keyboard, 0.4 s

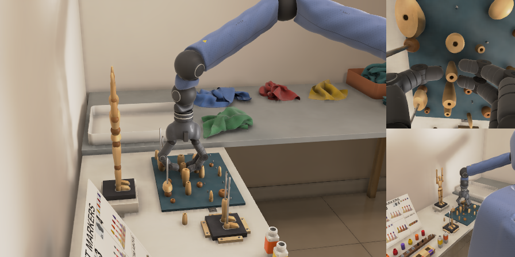R -23 675 1257, -1 100 0, 98 1 20, 23, tips 0 -23 158, 15 22 160, -15 22 160. Camera 709, 1 39 92, 100 -2 0

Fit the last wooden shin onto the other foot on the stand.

> f1 s1 x10 thumb 0 6 0 index 0 -5 0 middle 0 -6 0
